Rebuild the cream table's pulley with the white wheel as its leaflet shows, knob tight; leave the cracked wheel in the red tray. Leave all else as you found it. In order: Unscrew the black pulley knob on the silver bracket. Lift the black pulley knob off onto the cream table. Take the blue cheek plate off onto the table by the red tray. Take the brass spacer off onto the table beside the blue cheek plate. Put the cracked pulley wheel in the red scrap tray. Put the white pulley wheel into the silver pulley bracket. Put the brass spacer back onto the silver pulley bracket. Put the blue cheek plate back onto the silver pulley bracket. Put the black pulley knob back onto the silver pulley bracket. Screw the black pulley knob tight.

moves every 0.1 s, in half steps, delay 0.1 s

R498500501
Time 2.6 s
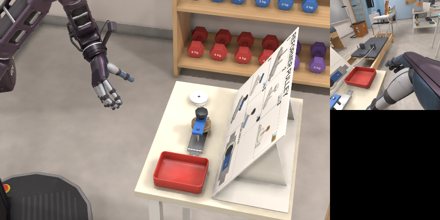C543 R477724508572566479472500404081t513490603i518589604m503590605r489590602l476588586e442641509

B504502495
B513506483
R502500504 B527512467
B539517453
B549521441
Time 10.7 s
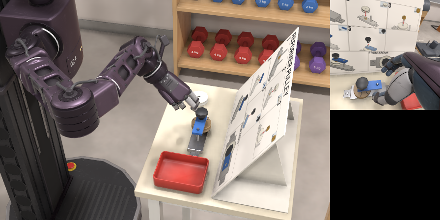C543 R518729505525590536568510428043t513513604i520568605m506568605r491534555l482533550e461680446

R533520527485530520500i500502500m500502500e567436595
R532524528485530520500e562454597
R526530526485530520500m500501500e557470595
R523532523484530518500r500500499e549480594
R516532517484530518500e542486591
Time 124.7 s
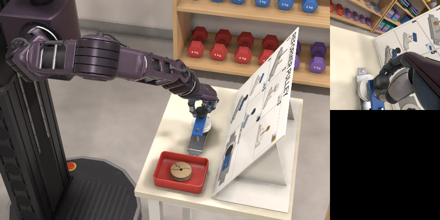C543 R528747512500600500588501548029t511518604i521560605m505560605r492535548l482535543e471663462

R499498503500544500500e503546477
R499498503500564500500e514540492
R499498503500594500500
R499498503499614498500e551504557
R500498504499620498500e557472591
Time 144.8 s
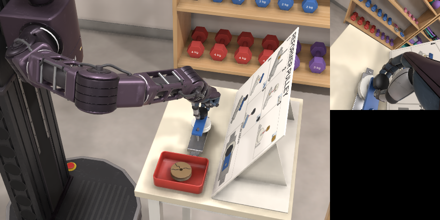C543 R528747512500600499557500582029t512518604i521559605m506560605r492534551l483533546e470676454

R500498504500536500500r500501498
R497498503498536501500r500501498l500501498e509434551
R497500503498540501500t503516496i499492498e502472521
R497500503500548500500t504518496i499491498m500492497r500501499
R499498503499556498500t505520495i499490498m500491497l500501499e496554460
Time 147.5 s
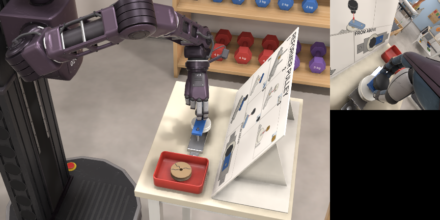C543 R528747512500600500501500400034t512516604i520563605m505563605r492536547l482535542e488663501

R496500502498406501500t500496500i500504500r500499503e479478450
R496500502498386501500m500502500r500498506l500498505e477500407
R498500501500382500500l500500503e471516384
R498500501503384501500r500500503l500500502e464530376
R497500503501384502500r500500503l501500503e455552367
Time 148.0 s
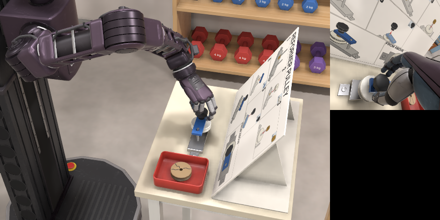C543 R528747512500600499577500436043t512512604i520567605m505567605r492534553l481534547e483661484

R497500503500382500500m501500500e447576362
R499500498502382499500l500500501e444572385
R499500498500394500500e451548421
R500500500500406500500l500499500
R499500503501416502500
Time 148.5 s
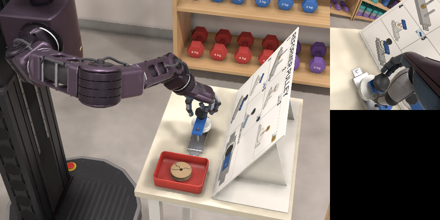C543 R528747512500600498595501530043t512512604i520567605m506567605r492534555l482533550e472675456

R503498501503424501500
R504498500502430499500e495534483
R502498499502436499500
R499500498500430500500
R498500501500414500500
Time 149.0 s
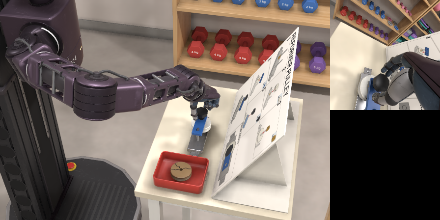C543 R528747512500600499559501581043t512512604i520567605m506567605r492534555l482532550e469680452

R497500503500400500500
R497500503500388500500
R499500503500388500500e559532560
R500500504501412502500e550502559
R500498504498440501500e533484547
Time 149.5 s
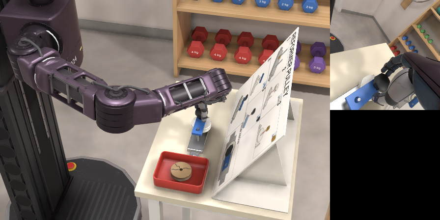C543 R528747512500600500475500597043t512512604i520567605m506567605r492534555l482532550e478694458

R499498503497468499500
hold
hold
R498500501
hold
Rt500505500i500495500m500495500
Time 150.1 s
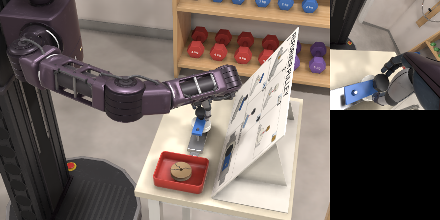C543 R528747512500600500456500590043t512512604i520567605m506567605r492534555l482532550e483693465

hold
Rt500505500i500495500m500495500
Rt500504500i500495500m500495500
Rt500504500i500495500m500495500
Rt501500500i500499500m500499500
R498498501500508500500t501512498i499495499m499495498r500500499l500501499
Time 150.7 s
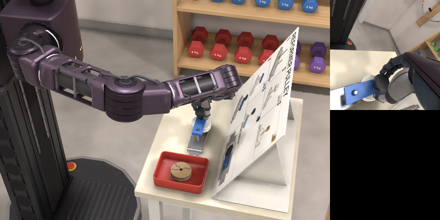C543 R528747512500600500456500590032t512516605i520561606m506561606r492534555l482532550e483692465

R498498501500524500500t502525493i498489497m499489496r500500497l501500498
R498498501500552500500t503532488i498484495m499485494l501500498e472484464
R499498503500586500500r500500498l501500498
R499498503499608498500t504531488i498483495m500483494r500500498l500500498e443458444
R499498503499612498500r500500498l500500498
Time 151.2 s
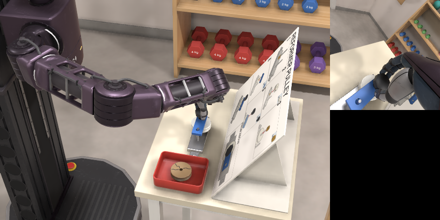C543 R528747512500600499499501600028t511519604i520560605m505560605r492534552l483533547e477690458

R499498503501600497500r500500498l500500498e462426482
R499498503502574499500
R497498503502550499500t505531488r500500498l500501498
R500498504500540500500
R500498504500538500500
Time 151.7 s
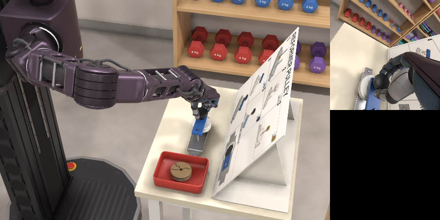C543 R528747512500600500563500578028t511519604i521559605m505560605r492534549l482533544e470674455

R499498503500538500500r499501499l500501499e509426555
R497498503500540500500e504454535
R495500504499548503500e496508491
R497498503500560500500r500501499l500501499e496554460
R499498503501566497500e500568461
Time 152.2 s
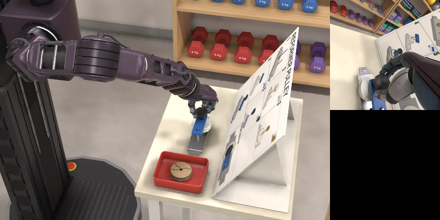C543 R528747512499600499587501550028t510519604i521559605m505560605r491535548l482535543e471663462

R501498502501576497500t508531488r500501499e515558485
R499498503500596500500
R499498503500614500500e550504555
R499498503500620500500e556472589
R497498503498620501500e553446619
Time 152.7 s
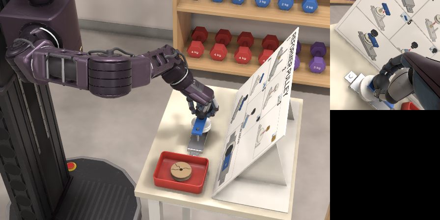C543 R528747512500600501596500472028t512519604i521559605m505560605r492536547l482535542e476673462

R499498503498620501500e545442633
R499498503497612499500e535460620
R499496503497596499500e523480594
R499496503498576501500e515488574
R496496502498558501500
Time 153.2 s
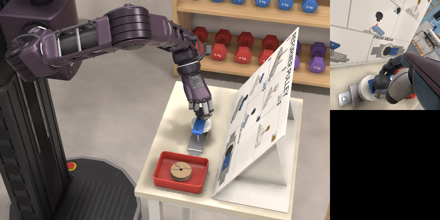C543 R528747512500600500536500407028t510519604i521559605m506560605r492536547l482535542e486663490

R496496502500548500500t510532488m499483493e508500538
R496498502500542500500e505498537
R496496502500542500500
R496496502500542500500e508508523
R496496502500534500500t513532488i496484495
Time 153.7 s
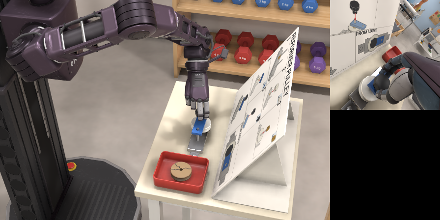C543 R529747512500600500496500400028t508519604i521559605m506561606r492536547l482535542e488663500

R494496502500520500500e502502514
Rt516532487m498482492
hold
Rt518532487
Rt515527491i497487496m499485494
Rt506511498i499495499m500494498
Rt500499500i500501500m500501500
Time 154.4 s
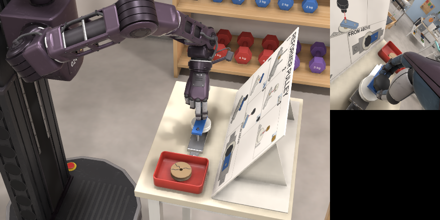C543 R528747512501600500485500401028t506519604i521558605m506561605r492536547l482535542e489663503

Rt500497500i500503500m500503500
R497496503501500502500t500496500i500504500m500505500
R499478503501486502500t503485500i500515500m499514500r500498502l500499501
R498456501500470500500t504476500i500528499m499524500r500499505l501498505
R497450499503464492500t505476499i498524499m499522500r500500504l500499503
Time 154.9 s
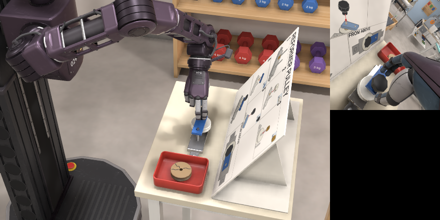C543 R528744512500600500491500400051t508508604i522571606m506572606r492534548l482535543e488662502

R495456498509466485500t504486498i498512498r500500503l500499505
R491460495512468482500e463456449
R486458493512470482500t501499500r500500502l501499502e459460439
R482460488513470479500r500500502l500500501e454470428
R478462484513470479500l500500501e451480417
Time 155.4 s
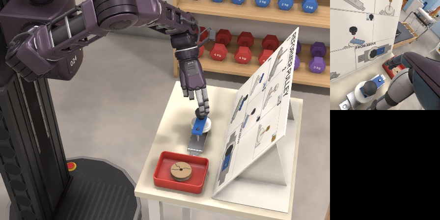C543 R527733511512599509521507402081t512489603i520590604m506590606r492534553l482533549e479650492

R472466480514468481500r500500502e446486415
R471468478512468482500e440488417
R468474477512470482500e438504411
R467478475514470481500e435524400
R465480474514468481500e432542392
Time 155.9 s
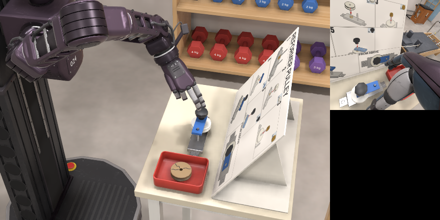C543 R520725506524594526548511413081t512489603i520590604m506590606r492534555l482533550e465647471

R466480471514468481500e426556395
R467482473511470480500e421570399
R467484473511470480500e415580408
R468484477514470481500e409588420
R471486478514468481500e409592435
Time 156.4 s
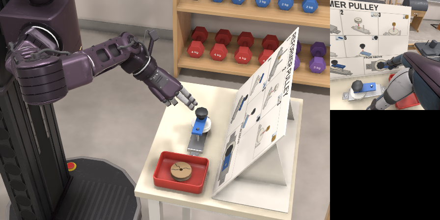C543 R512720499530585543572510431081t512489603i520590604m506590606r492534555l482533550e446662445

R477490482512468482500e415592450
R482492484512470482500e420588461
R486494488514470481500e427582473
R492496491514470481500
R496498495507480486500
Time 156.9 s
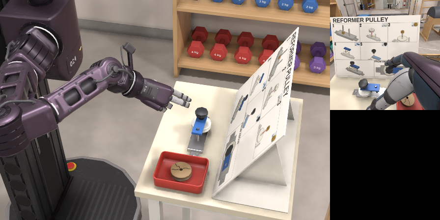C543 R506717495529574561589503454081t512489603i520590604m506590606r492534555l482533550e425684433

R499498498
hold
hold
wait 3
R502500504
hold
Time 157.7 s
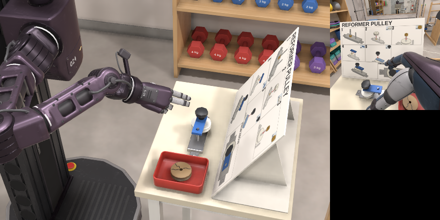C543 R506717494529571564591500460081t512489603i520590604m506590606r492534555l482533550e420689432

hold
hold
hold
hold
hold
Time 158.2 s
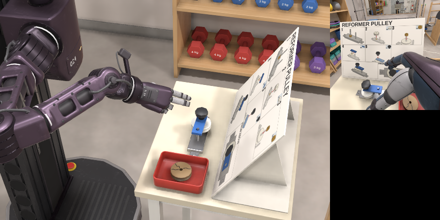C543 R506717494528571564591500460081t512489603i520590604m506590606r492534555l482533550e421688432

hold
hold
hold
hold
hold
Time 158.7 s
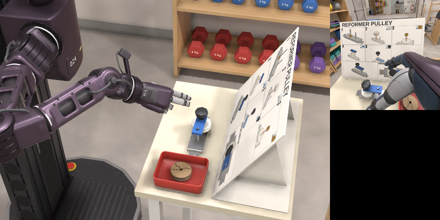C543 R506717494528571564591500460081t512489603i520590604m506590606r492534555l482533550e421688432

done
